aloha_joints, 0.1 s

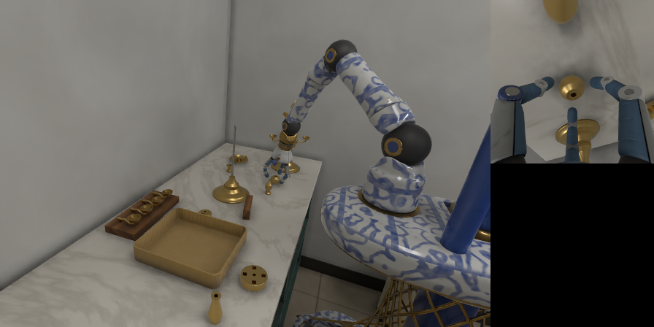R joints 40 48 1 104 -1 16 -1, 453 -321 39, 16 -13 -98, 78 -59 20, 64, tips 0 -40 146, 35 20 146, -34 20 146. Torso joints 576. Base. Camera 223 780 555, 30 -87 -39, -93 -36 7
[0.700, 0.837, 0.016, 1.822, -0.024, 0.277, -0.015, 0.45, 0.000, -0.040, 0.146, 0.035, 0.020, 0.146, -0.034, 0.020, 0.146, 0.576, 0.000, 0.000, 0.000]

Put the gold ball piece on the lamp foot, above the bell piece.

[0.707, 0.866, 0.021, 1.819, -0.023, 0.245, -0.019, 0.45, 0.000, -0.040, 0.146, 0.034, 0.020, 0.146, -0.034, 0.020, 0.146, 0.576, 0.000, 0.000, 0.000]
